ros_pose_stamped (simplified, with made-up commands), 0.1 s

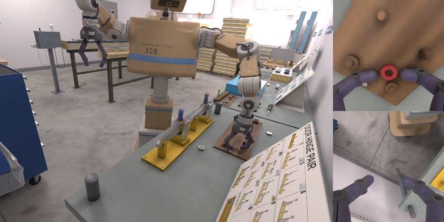R 357 -291 1147, 0 0 -100, 12 99 0, 50, tips 0 -33 146, 0 33 147. L 467 387 827, 0 0 -100, -12 99 0, 36, tips 0 26 130, 0 -26 130. Base. Camera 1149 36 1311, -91 1 -42, -2 100 8
right_pose: {position: {x: 0.3571, y: -0.2908, z: 1.1469}, orientation: {x: -0.059, y: -0.998, z: 0.000, w: 0.000}}
right_gripper: {position: 0.0497}
right_thumb: {thumb_x: 0.0000, thumb_y: -0.0335, thumb_z: 0.1464}
right_index: {index_x: 0.0000, index_y: 0.0328, index_z: 0.1465}
left_pose: {position: {x: 0.4671, y: 0.3873, z: 0.8267}, orientation: {x: -0.058, y: 0.998, z: 0.001, w: 0.001}}
left_gripper: {position: 0.0356}
left_thumb: {thumb_x: 0.0000, thumb_y: 0.0261, thumb_z: 0.1298}
left_index: {index_x: 0.0000, index_y: -0.0261, index_z: 0.1305}
base: {forward: 0.0000, left: 0.0000, turn_left: 0.000}

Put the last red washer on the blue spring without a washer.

right_pose: {position: {x: 0.3571, y: -0.2907, z: 1.1469}, orientation: {x: -0.059, y: -0.998, z: 0.000, w: 0.001}}
right_thumb: {thumb_x: 0.0000, thumb_y: -0.0341, thumb_z: 0.1456}
right_index: {index_x: 0.0000, index_y: 0.0326, index_z: 0.1467}
left_pose: {position: {x: 0.4670, y: 0.3875, z: 0.8264}, orientation: {x: -0.058, y: 0.998, z: 0.001, w: 0.001}}
left_gripper: {position: 0.0121}
left_thumb: {thumb_x: 0.0000, thumb_y: 0.0132, thumb_z: 0.1298}
left_index: {index_x: 0.0000, index_y: -0.0138, index_z: 0.1304}
base: {forward: 0.0001, left: -0.0001, turn_left: 0.000}
